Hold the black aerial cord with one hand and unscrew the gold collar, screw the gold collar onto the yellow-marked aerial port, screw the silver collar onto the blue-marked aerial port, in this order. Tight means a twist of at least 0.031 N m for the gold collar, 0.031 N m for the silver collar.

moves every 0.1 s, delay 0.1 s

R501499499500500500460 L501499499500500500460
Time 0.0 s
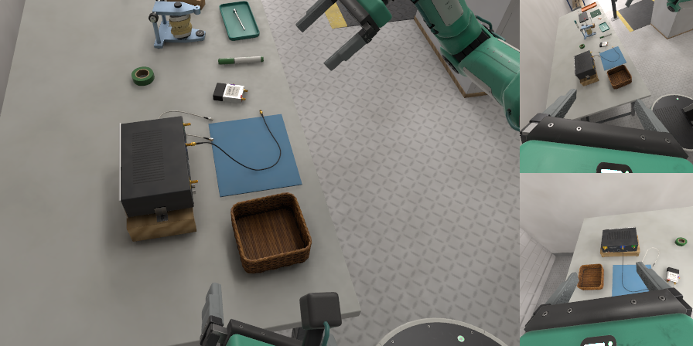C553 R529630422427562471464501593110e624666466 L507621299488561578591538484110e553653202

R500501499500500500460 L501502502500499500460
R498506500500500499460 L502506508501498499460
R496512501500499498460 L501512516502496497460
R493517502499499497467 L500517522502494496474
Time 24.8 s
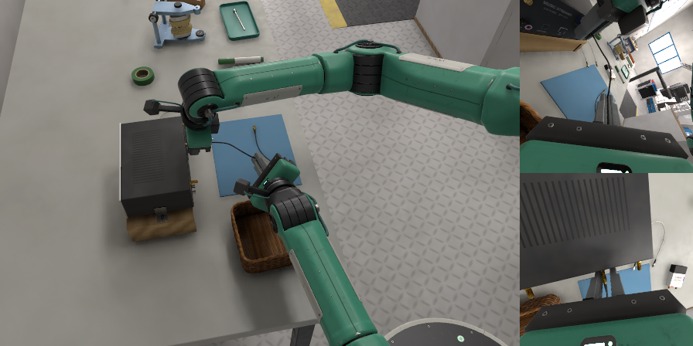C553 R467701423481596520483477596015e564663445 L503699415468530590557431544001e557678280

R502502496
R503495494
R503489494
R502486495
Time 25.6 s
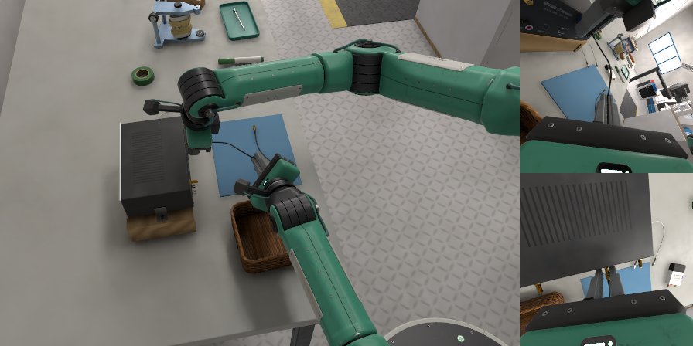C553 R468698421481596520483476596013e563662445 L503699415468530590557431544001e557679279

R501495502
hold
hold
hold
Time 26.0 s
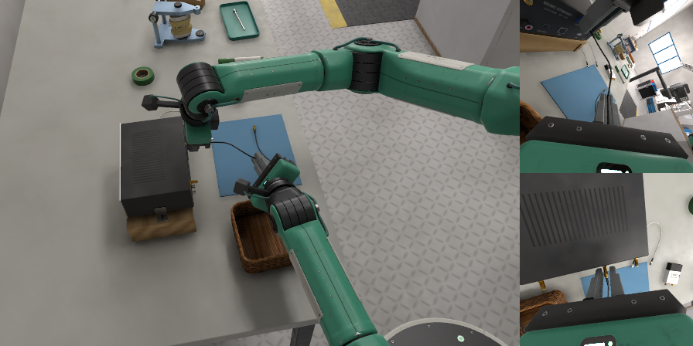C553 R468695421481596520483476596013e563661445 L503699415468530590557431544001e557678279

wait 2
R501498501
R501498503
R501501503
R501506503
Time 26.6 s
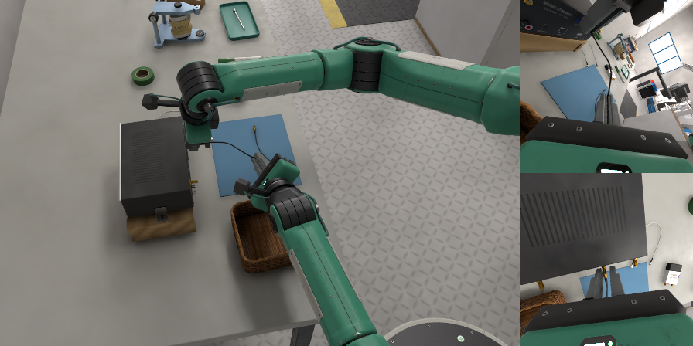C553 R468695422481596520483477596014e563661445 L503699415468530590557431544001e557678279

R500509504
R500510505
R501509504
R501508503
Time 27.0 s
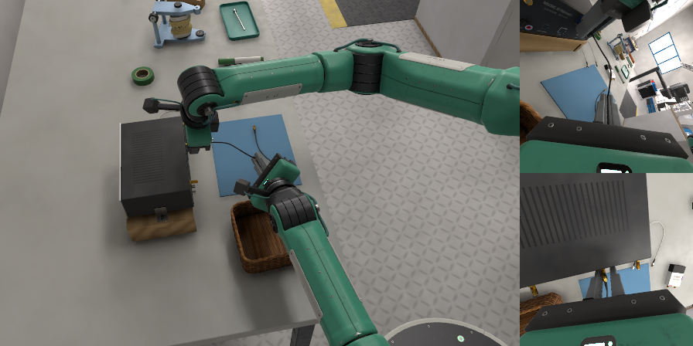C553 R467699423481596520483477596014e563662445 L503699415468530590557431544001e557678280

R502505499
R502502495
R502497494
R502491494e497503496
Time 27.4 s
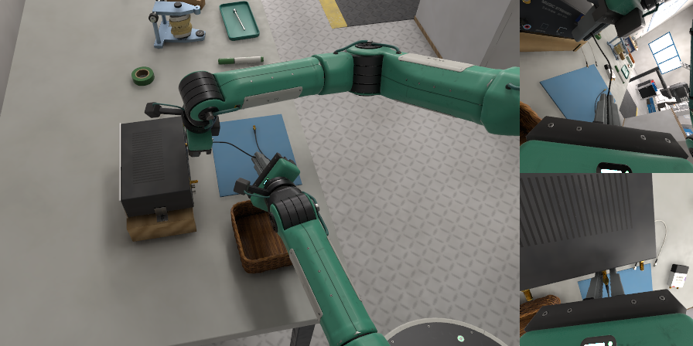C553 R468702423481596520483476596013e564663445 L503699415468530590557431544001e557678280

R502488495
R502489496
R501488496
R501489497
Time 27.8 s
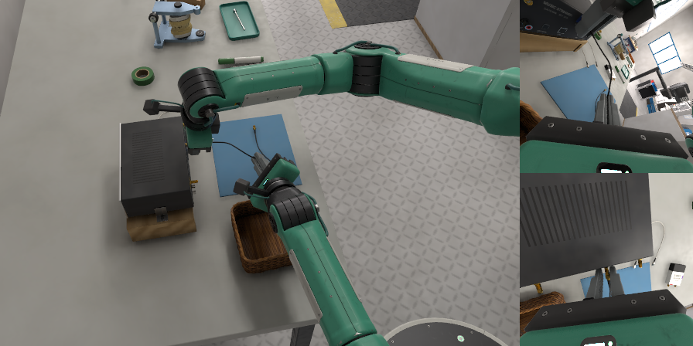C553 R468698421481596520483476596013e563663445 L503699415468530590557431544001e557679279

R501493500
R501496502
R501498502
hold
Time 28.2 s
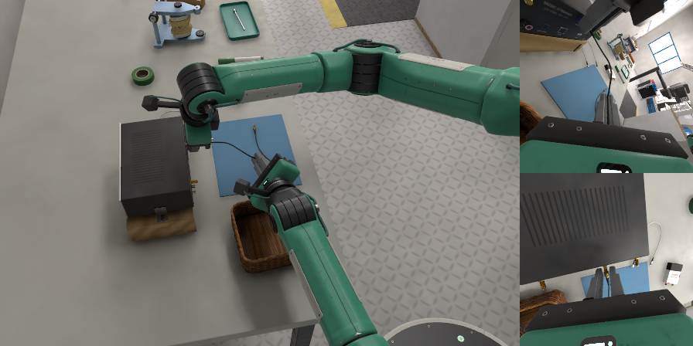C553 R468695421481596520483476596013e563662445 L503699415468530590557431544001e557679279

hold
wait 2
R501498501
R500498502
R500502503
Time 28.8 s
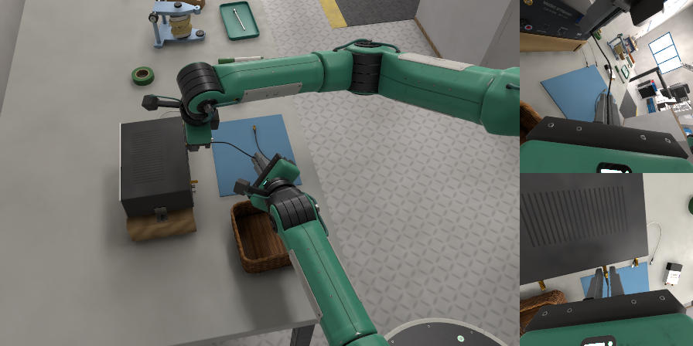C553 R468695422481596520483476596013e563662445 L503699415468530590557431544001e557679279

R501507503
R501511504
R501512505
R501511504
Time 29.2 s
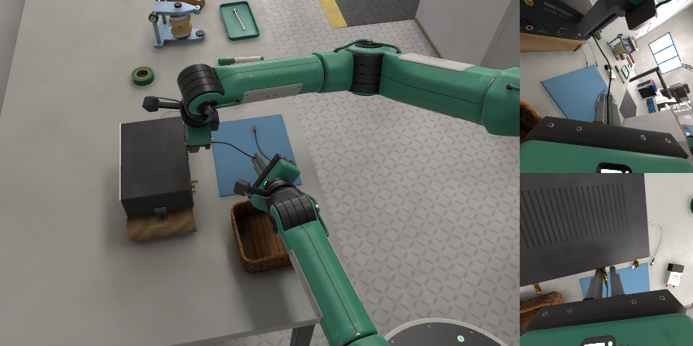C553 R467698422481596520483477596014e563663445 L503699415468530590557431544001e557678280

R501510502
R502506498
R503502494
R502496492
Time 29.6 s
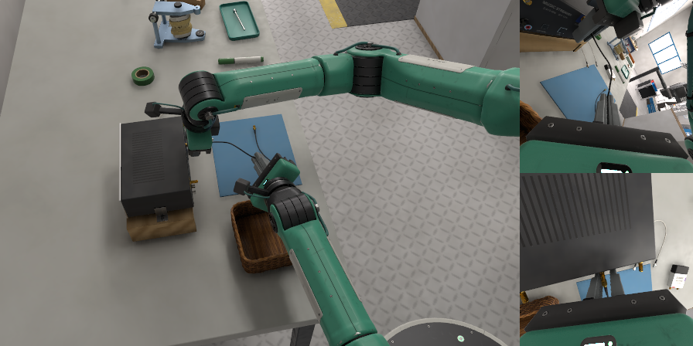C553 R467703423481596520483476596013e564664445 L503699415468530590557431544001e557678280

R502490494
R502487496
R502487496
R501487495
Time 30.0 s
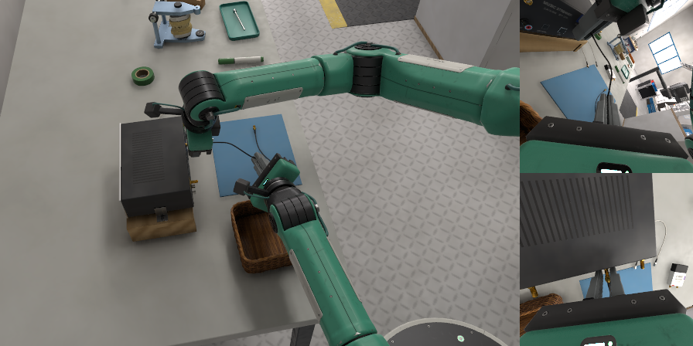C553 R468700421481596520483476596014e564663445 L503699415468530590557431544001e557679279

R501488496
R501492499
R500495502
hold
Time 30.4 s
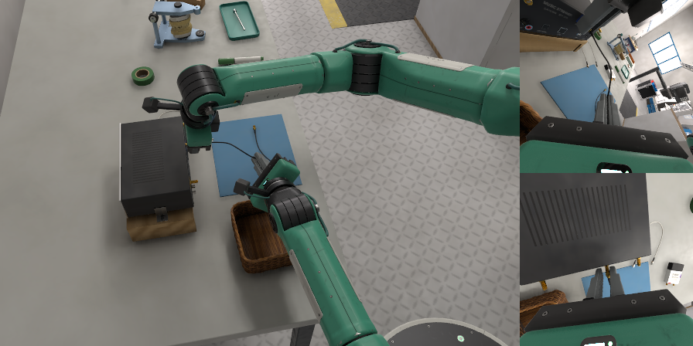C553 R468696420481596520483476596013e563662445 L503699415468530590557431544001e557679279

hold
hold
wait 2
R502499499494500498504
R503499499487500497500
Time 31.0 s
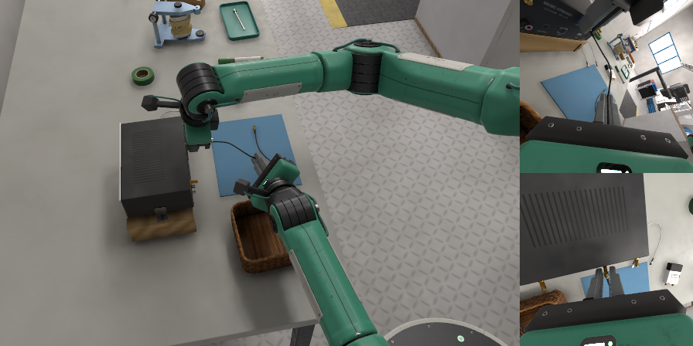C553 R468696421481596520483476596013e563662445 L503699415468530590557431544001e557679279

R504499499484500496500
R504499499484500496500
R503499498484500496500
R503499498484500495500
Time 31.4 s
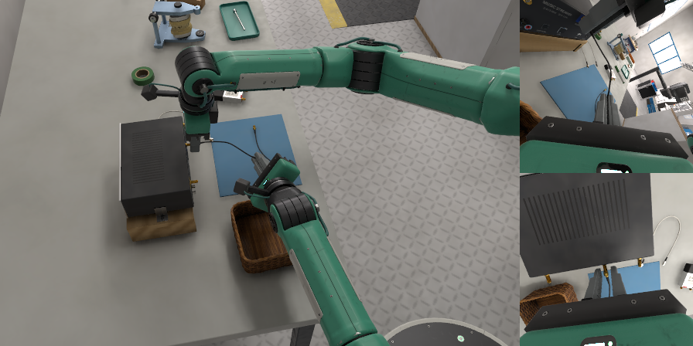C553 R468696421486599499482498598017e564662445 L503699415468530590557431544001e557679280

R504499499485499495500
R504498499485499495500
R504498499484500495500
R503497498485500496500
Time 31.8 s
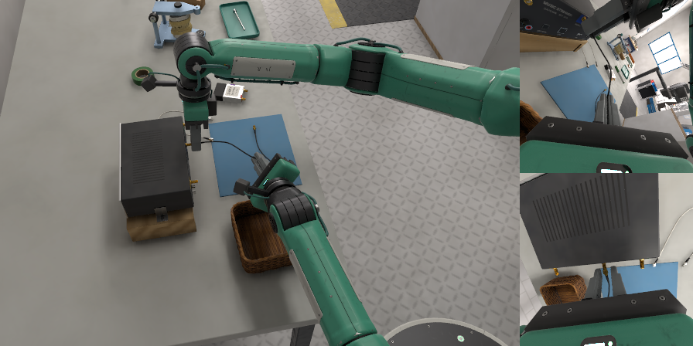C553 R470696421494597476482522596017e564663445 L503699415468530590557431544001e557679279

R503498498485500495500
R503497499486500495500
R502498499491500497500
R502498499
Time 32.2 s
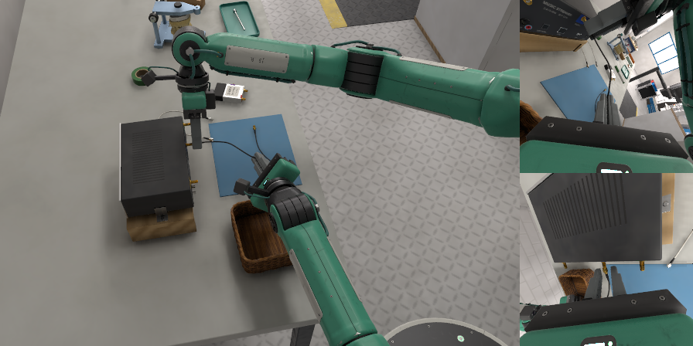C553 R470695421500589455485545588017e562664443 L503699415468530590557431544001e557679279

hold
R502498499500500500483
hold
hold
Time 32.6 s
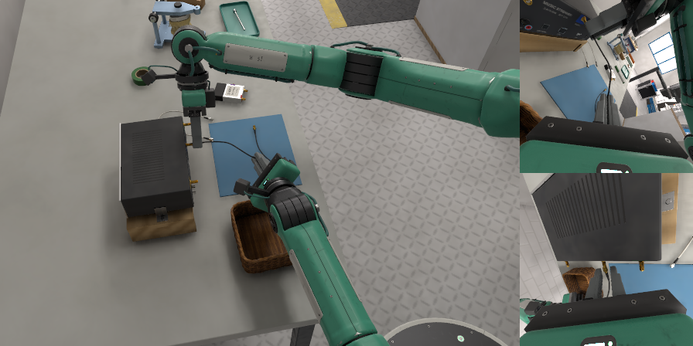C553 R470695421501588452485547587008e562664443 L503699415468530590557431544001e557679279

R501499499
hold
hold
hold
R501499499508500502500
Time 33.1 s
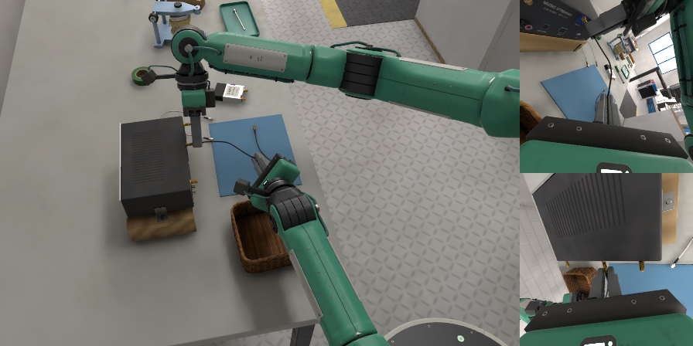C553 R470695421501588452485548587007e562664443 L503699415468530590557431544001e557679279

R501499500515500503500
R502499500517500503500
R502499500517500503500e499500499
R501499500517500503500
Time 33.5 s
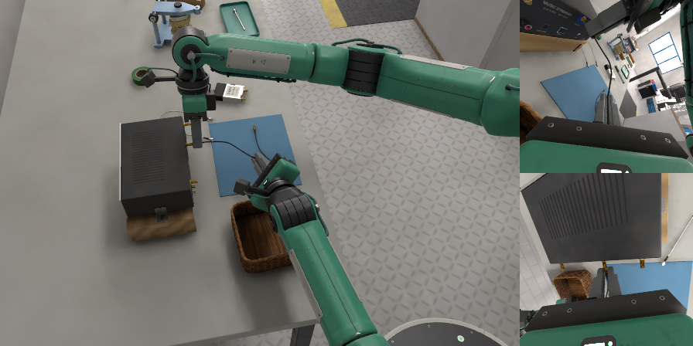C553 R470695421498595468484531594007e563663444 L503699415468530590557431544001e557679279

R501499500517500503500
R501499500517500503500
R502499500516500503500
R503499500510500502500
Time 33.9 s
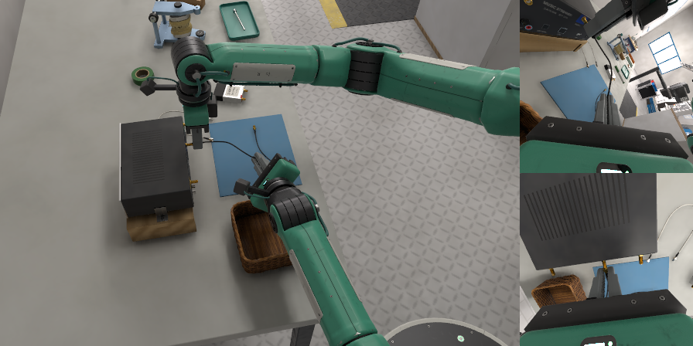C553 R470695421494600493483506598007e562662444 L503699415468530590557431544001e557678280

R503499500
hold
hold
hold
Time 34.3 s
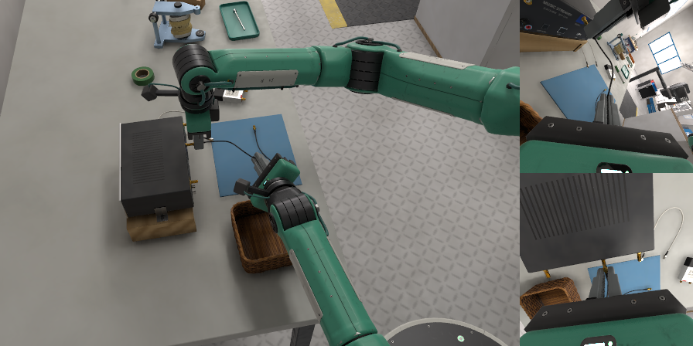C553 R471695421492600502483497598007e563662445 L503699415468530590557431544001e557678280

hold
hold
hold
R501498498
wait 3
L502499499500500500525
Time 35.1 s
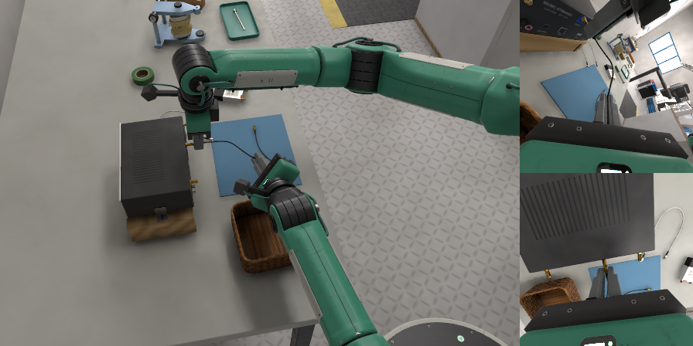C553 R471695421492600502483497598007e563662445 L503699415468530590557431544001e557678279

hold
L502498499
hold
L503497495
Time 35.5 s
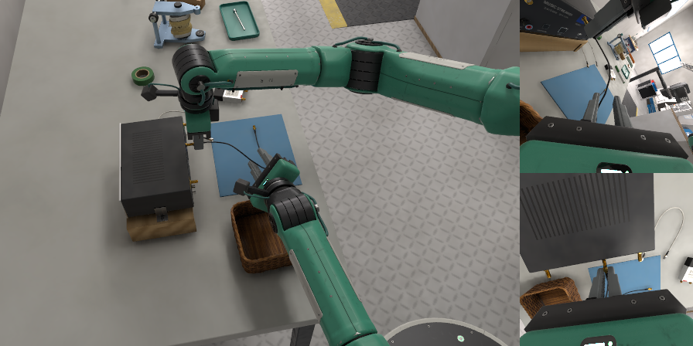C553 R471695421492600502483497598007e563662445 L503699415468530590557431544026e557678280

L504495490
R503499499 L504493482500499499500
R505499500 L503490475501498497500e497506477
R508498498 L500489471502497492500e498507476
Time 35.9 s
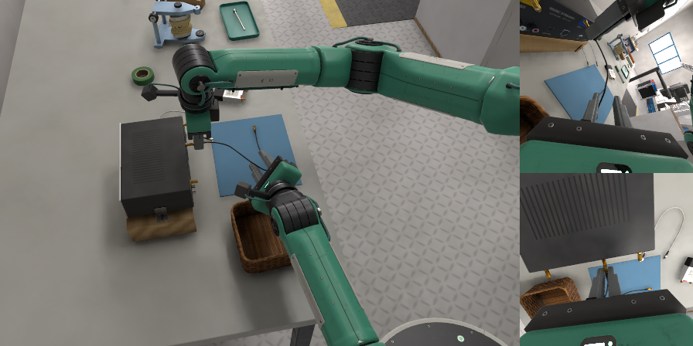C553 R471695421492600502483497598007e563662445 L504698411468531590557430544026e558681275

R510498495 L495488471502494488500e501509480
R510499491 L491489472503492485500
R510499484499500499500 L488489473504491483500
R510499477 L485489474504490483488
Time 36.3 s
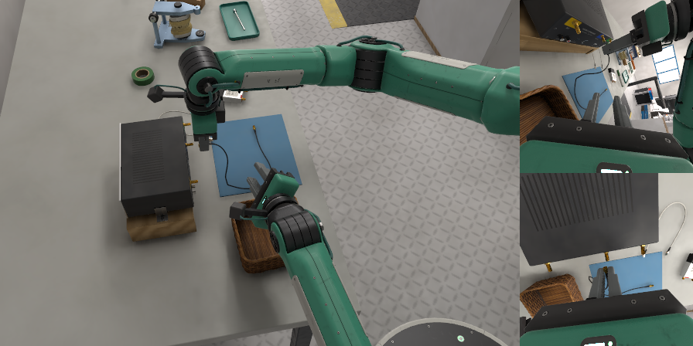C553 R474695420492600502483497598007e565662447 L502694400466533588544423546026e558686266

R509499473 L483490475504490484500
R508498471499500500500 L481490476504490485500
R507498471 L478491478504490485500
R506499472499500500500 L479493484504491486500
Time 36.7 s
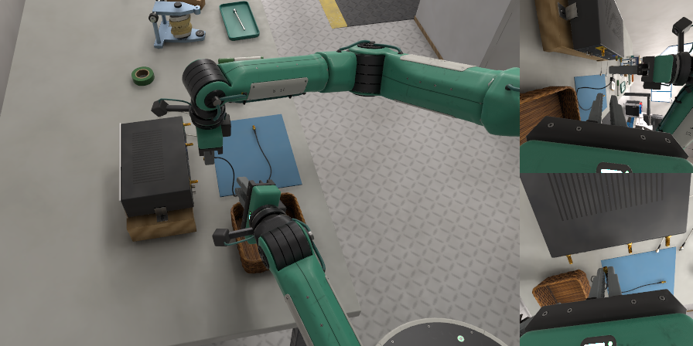C553 R478695409493600501483498599007e564664445 L494689388462537585513411544014e560688262

R503499474498500499500 L483496492503493489500
R501499479 L490498498502496494500e497494506
R498498484 L496499500501498498500e497495503
R497498490
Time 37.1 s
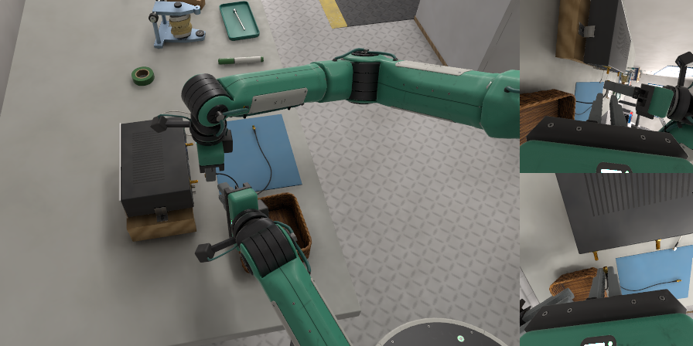C553 R479695398494600499483500599007e561666441 L486688384460539583494409540014e559687263

R497498495
R499499498
hold
R501499499
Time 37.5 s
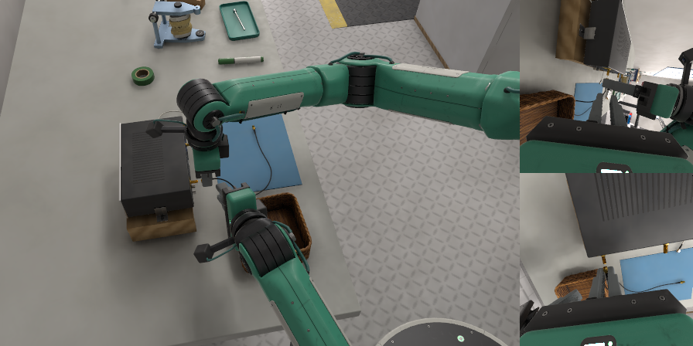C553 R477695396494600499483500599007e559666439 L485688384459539582493409540014e559687263

hold
hold
hold
hold
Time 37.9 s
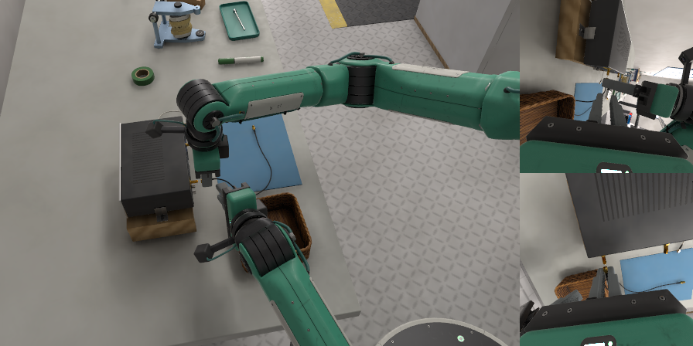C553 R477695396494600499483500599007e559666439 L485688384459539582493409540014e559687263

hold
hold
hold
hold
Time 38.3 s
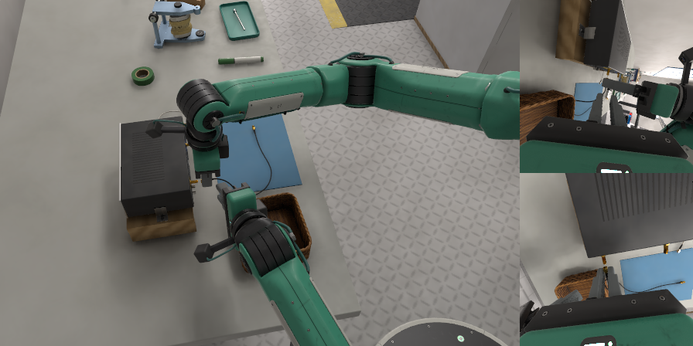C553 R477695396494600499483500599007e559666439 L485688384459539582493409540014e559687263

R500498499
R499498499
R498498499
R498498499
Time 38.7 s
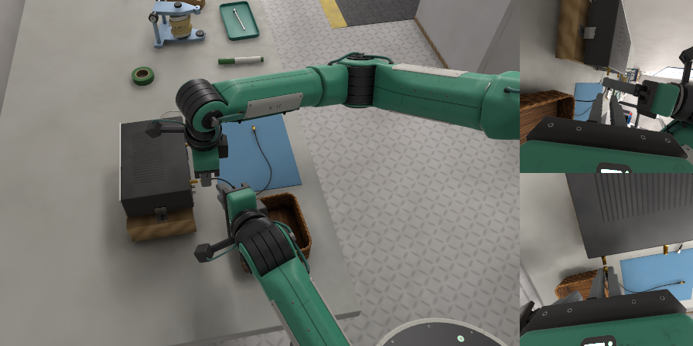C553 R477695396494600499483500599007e559666439 L486688384459539582493409540014e559687263

R498498499500500501500
R499499499
R499499499
hold
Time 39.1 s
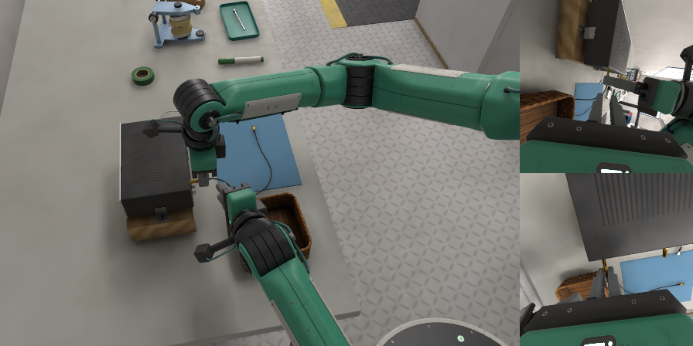C553 R475695396493600498483500599007e558666438 L485688384459539582493409540014e559687263

R499498498
hold
R500498499
R499498499
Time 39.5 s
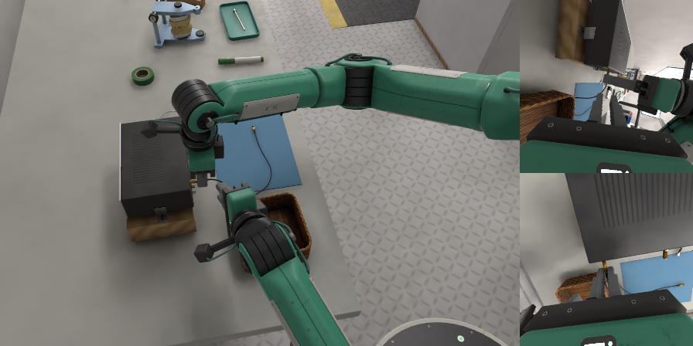C553 R475695396493600499483500599007e558666438 L485688384459539582493409540014e559687263

hold
L501499499
hold
hold
R500498498
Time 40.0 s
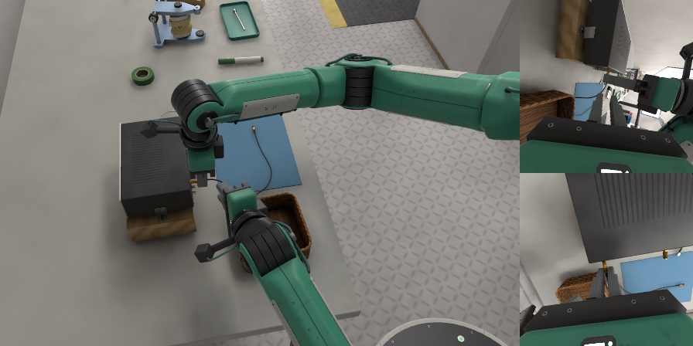C553 R475695396494600498483500599007e558666437 L486688384459539582493409540014e559687263

hold
hold
R500499499
R500498499
hold
R500497499
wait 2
R499498498
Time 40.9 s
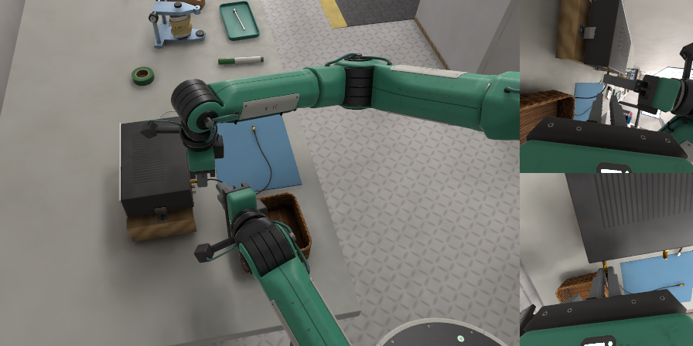C553 R475695396494600498483500599007e558666438 L486688384459539582493409540014e559687263

hold
hold
hold
R499498498493500500500
R499498498486500498500
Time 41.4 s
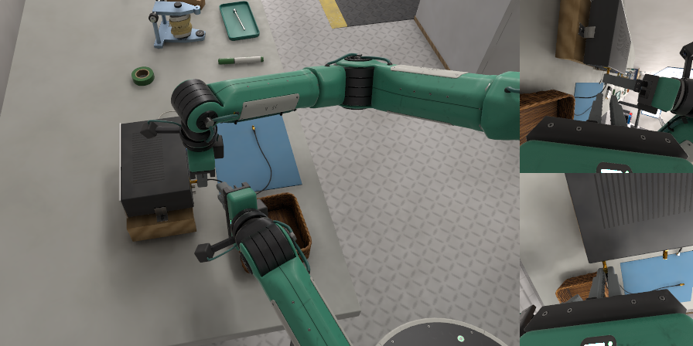C553 R475695396494600498483501599007e558666437 L486688384459539582493409540014e559687263

R499498498483500498500
R499498498484500498500
R499498498484500498500
R500498498485501498500
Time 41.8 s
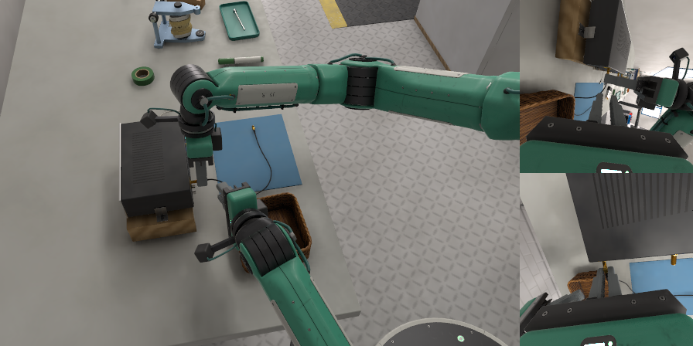C553 R475695395499596473483526595007e560668439 L486688384459539582493409540014e559687263

R502498498490501500500
R504498499
hold
hold
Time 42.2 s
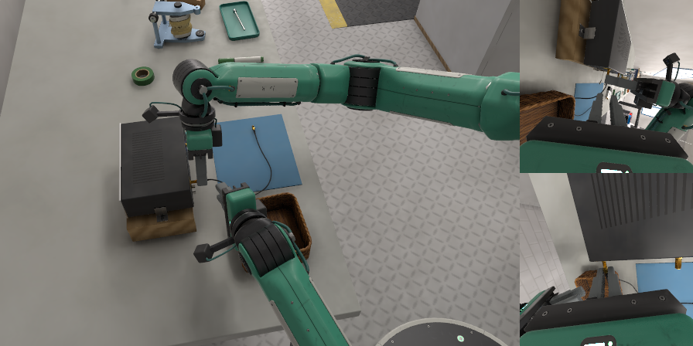C553 R475695395499592462484537591007e562669440 L485688384459539582493409540014e559687263

hold
R503498498500499499510 L502498499
R502498498500499499509
R498498499
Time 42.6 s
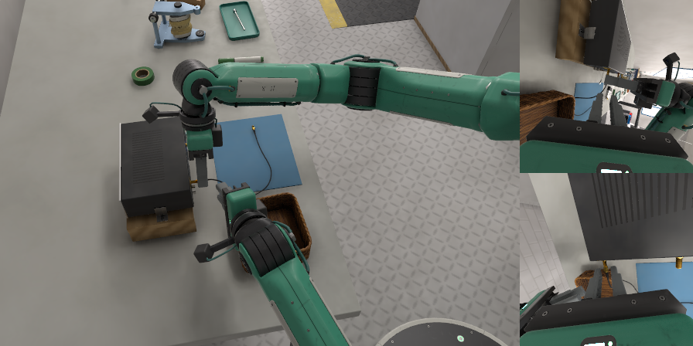C553 R475695395500593462484537591017e562669440 L486688384459539582493409540014e559687263

R495499499e493502492 L501499499
R495499498
R495499498500501500497
R498498497
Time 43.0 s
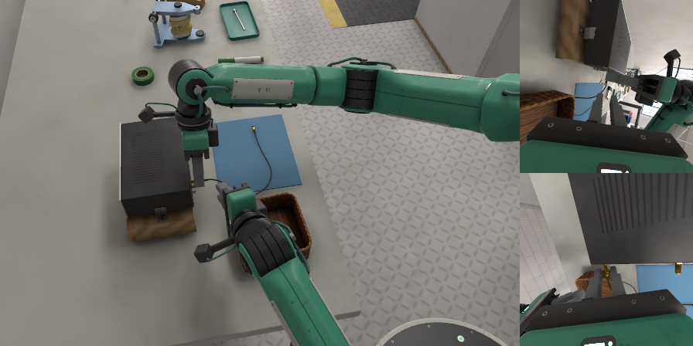C553 R473695395500592462484538591013e560670438 L485688384459539582493409540014e559687263

R501498495
R502501495
R502505494
R502507494
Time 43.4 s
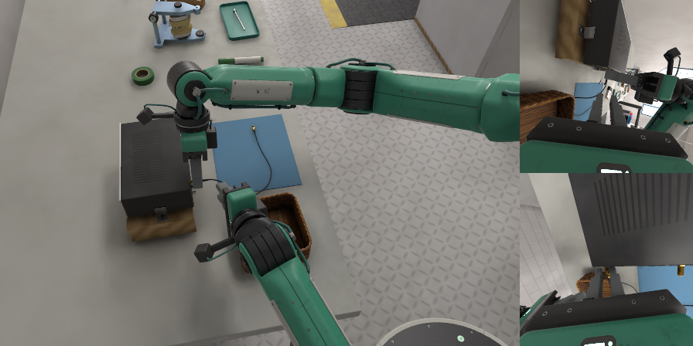C553 R473696394499593462485537591014e560670437 L486688384459539582493409540014e559687263

R503507493
R503507493
R502507495 L502499499
R501505499
